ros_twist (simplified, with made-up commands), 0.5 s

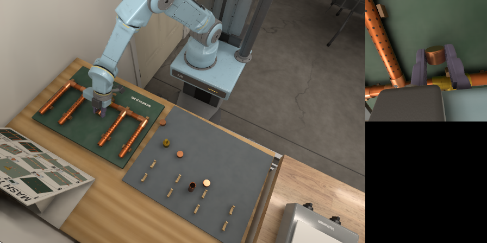R 577 -203 53, 38 -2 -92, -1 -100 1, 26. Base. Camera 873 254 883, -45 -17 -88, -46 89 7

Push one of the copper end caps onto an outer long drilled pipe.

twist: {linear: {x: 0.111, y: -0.182, z: 0.081}, angular: {x: 0.00, y: 0.00, z: 0.00}}
gripper: {position: 0.000}
cmd_vel: {linear: {x: 0.000, y: 0.000}, angular: {z: 0.000}}
